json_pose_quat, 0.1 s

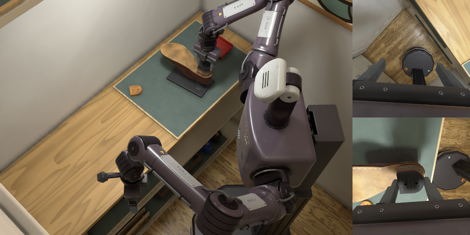R 212 -515 181, 0 0 -100, -82 57 0, 54. L 490 148 359, 0 0 -100, 0 -100 0, 110. Base. Camera 386 670 1669, -2 -52 -85, -100 2 1
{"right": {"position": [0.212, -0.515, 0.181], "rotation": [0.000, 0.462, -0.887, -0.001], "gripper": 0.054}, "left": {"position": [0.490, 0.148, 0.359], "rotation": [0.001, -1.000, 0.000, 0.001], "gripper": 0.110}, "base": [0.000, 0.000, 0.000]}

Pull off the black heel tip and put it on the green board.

{"right": {"position": [0.211, -0.515, 0.187], "rotation": [0.001, 0.462, -0.887, -0.002], "gripper": 0.044}, "left": {"position": [0.490, 0.148, 0.360], "rotation": [0.000, -1.000, 0.000, 0.001]}}
